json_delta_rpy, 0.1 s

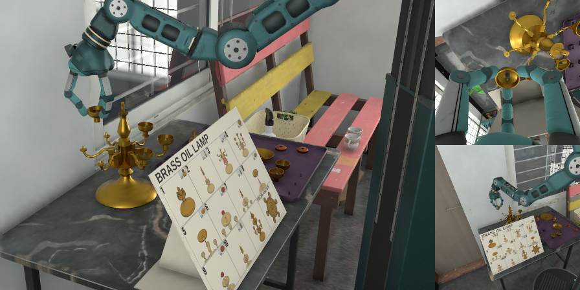R 660 -78 275, -2 -4 -100, -100 -8 3, 36, tips 0 -26 152, 22 13 152, -24 14 151. Base. Camera 595 1164 718, -16 -90 -40, -99 17 3

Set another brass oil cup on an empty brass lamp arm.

{"arm": {"grip": 0.14}}
